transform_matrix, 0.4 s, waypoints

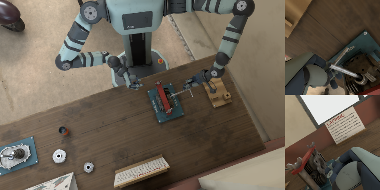R 377 -15 101, 28 94 -17, 96 -29 -1, 0, tips 17 37 67, 15 40 104, 5 37 62, -8 34 55. L 434 197 130, 18 -94 -28, 32 -21 93, 0, tips 12 -52 97, 18 -35 102, 4 -24 94, -9 -37 46. Base. Camera 834 -45 1335, -31 2 -95, 13 99 -2
right matrix: 0.061 0.958 0.281 0.377 0.158 -0.287 0.945 -0.015 0.986 -0.013 -0.169 0.101; gripper: 0.000; thumb: 0.017 0.037 0.067; index: 0.015 0.040 0.104; middle: 0.005 0.037 0.062; ring: -0.008 0.034 0.055
left matrix: 0.932 0.315 0.180 0.434 0.254 -0.212 -0.944 0.197 -0.259 0.925 -0.278 0.130; gripper: 0.000; thumb: 0.012 -0.052 0.097; index: 0.018 -0.035 0.102; middle: 0.004 -0.024 0.094; ring: -0.009 -0.037 0.046
base: 0.000 0.000 0.000

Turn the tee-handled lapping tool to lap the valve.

right matrix: 0.062 0.958 0.280 0.378 0.159 -0.286 0.945 -0.014 0.985 -0.014 -0.170 0.101; thumb: 0.018 0.037 0.068
left matrix: 0.254 0.948 0.193 0.445 0.329 0.103 -0.939 0.200 -0.910 0.302 -0.286 0.137; thumb: 0.019 -0.071 0.082; index: 0.014 -0.021 0.094; middle: 0.003 -0.023 0.094; ring: -0.009 -0.036 0.047
